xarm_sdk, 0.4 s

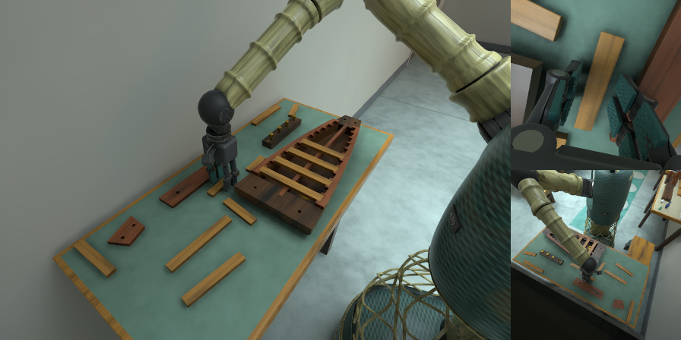R 753 -70 23, 1 1 -100, 94 -33 0, 42. Base. Camera 492 467 587, 22 -71 -67, -96 -29 0
arm.set_servo_cartesian([753.5, -70.3, 23.4, 179.8, -0.5, 70.6])
arm.set_gripper_position(322)
base.move(0.0, 0.0, 0.0)

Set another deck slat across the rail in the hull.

arm.set_servo_cartesian([753.7, -70.9, 22.8, 179.8, -0.5, 70.6])
arm.set_gripper_position(10)
base.move(0.1, 0.0, 0.0)
